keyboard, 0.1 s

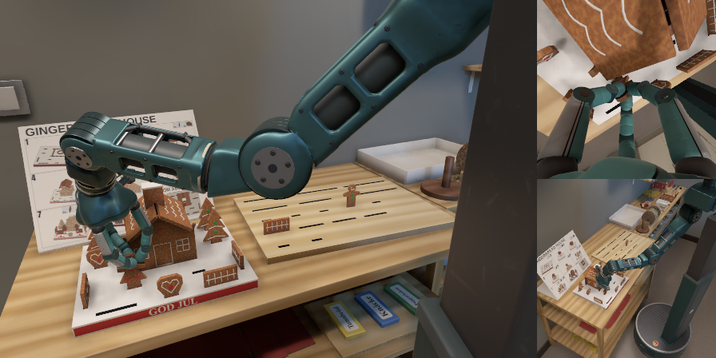R -252 362 564, 22 97 9, 77 -11 -63, 4, tips 0 -11 152, 8 5 152, -9 5 152. Base. Camera 448, -1 36 93, 100 2 0

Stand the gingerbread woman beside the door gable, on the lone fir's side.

> f2 x4 index 1 1 0
